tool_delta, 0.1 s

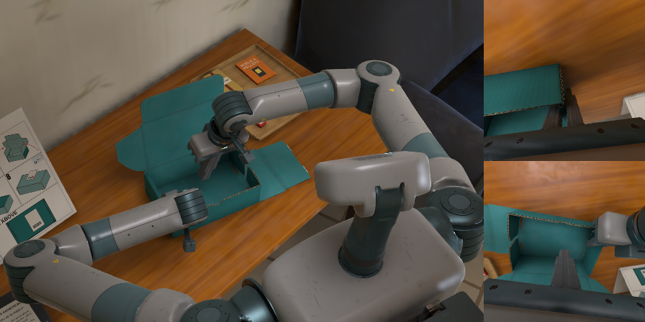R -31 1290 1034, -23 97 12, -84 -13 -52, 0. L -132 1392 989, -29 81 52, -88 -2 -47, 9. Base. Camera 1420, 4 77 64, 100 -5 0

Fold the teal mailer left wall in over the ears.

R473556518494499466500 L503504505498501502491 B500500500
